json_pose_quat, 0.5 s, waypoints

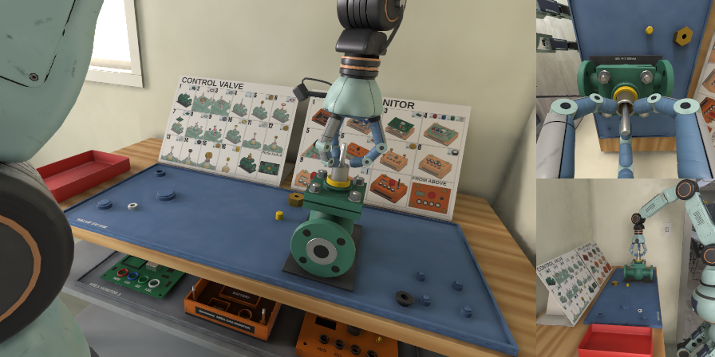R 410 -198 1051, 0 1 -100, 87 -50 -1, 25, tips 0 -21 133, 18 10 133, -18 10 133. Base. Camera -106 -242 1238, 86 30 -41, 36 -93 6
{"arm": {"position": [0.410, -0.198, 1.051], "rotation": [0.003, -0.865, -0.502, 0.000], "gripper": 0.025, "thumb": [0.000, -0.021, 0.133], "index": [0.018, 0.010, 0.133], "middle": [-0.018, 0.010, 0.133]}, "base": [0.000, 0.000, 0.000]}

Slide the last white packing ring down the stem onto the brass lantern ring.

{"arm": {"position": [0.410, -0.196, 1.088], "gripper": 0.027, "index": [0.019, 0.010, 0.133], "middle": [-0.019, 0.011, 0.133]}}
